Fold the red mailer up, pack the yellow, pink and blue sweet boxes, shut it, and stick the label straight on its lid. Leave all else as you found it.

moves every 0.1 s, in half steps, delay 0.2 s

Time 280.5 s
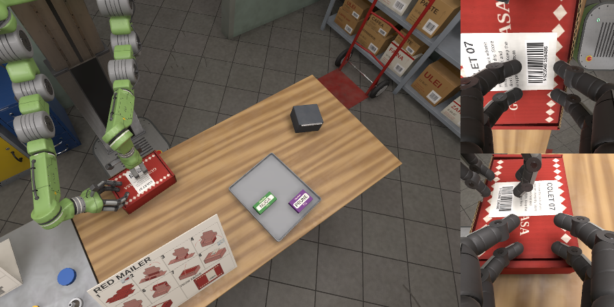C562 R409764344564557552565497424036t518474647i518526647m482525646r482475646e344712382 L420766370500600501436499577034t519525647i518475646m482475647r482525647e408709445

L522508473
Rm500518504r500496501 L528506468
Rr500495501 L529506464i500497501m500496501
L531508465m500495501
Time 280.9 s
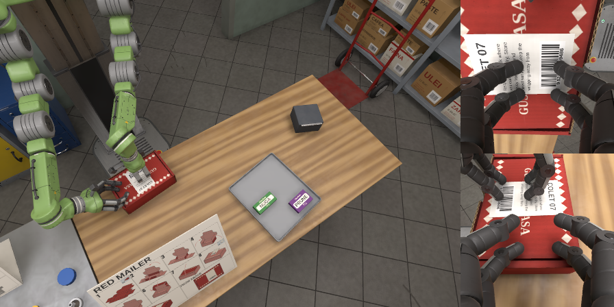C562 R409764344564557552565497424036t518474647i518526647m482525646r482476646e344712382 L423767366500600500436500577032t519525647i518477646m482478646r482525647e410709442

Rm500519503r500495501 L526508466
L502508466i500495502m500494502
L476508470m500493502
Rr500495501 L466508492i500494502m500493502
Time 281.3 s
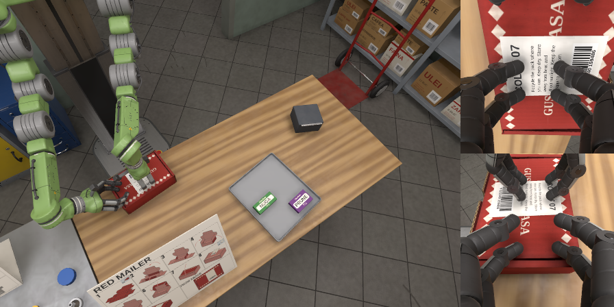C562 R409764344564557552565497424036t518474647i518526647m482525646r482475646e344712382 L428767359500600500436500577031t519525647i518478646m482478645r482525647e413705435

Rm500520503 L468510518
R500524506 L470512532
Rm500521503 L472512535m500501500
L472512535i500501500m500503500
